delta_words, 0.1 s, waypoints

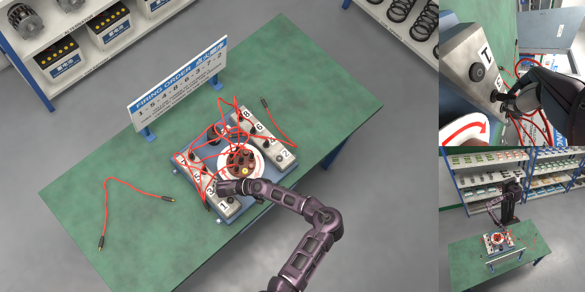R 12 1638 513, -38 70 60, -87 -5 -49, 2, tips 11 30 104, 13 51 105, 5 38 53, -9 36 47, -18 35 43. Base. Camera 1744, 1 93 38, 100 -1 0

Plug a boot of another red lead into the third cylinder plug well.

R right 2 down 1 away 1 tipaway 0 close 2t507525489i505475488m500500501r501499500l500500501 B500500500
